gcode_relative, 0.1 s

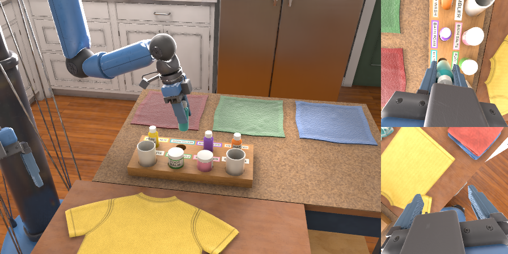R 498 -151 1040, 42 0 -91, 0 -100 0, 94. L 423 372 958, 22 14 -97, 54 -84 0, 31. Base. Camera 1111 -221 1541, -61 55 -57, 67 74 -1

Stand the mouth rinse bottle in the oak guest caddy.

T2 G91 G1 X-1.9 Y-1.2 Z-16.1 A0.0 B0.0 C0.0 S28.4
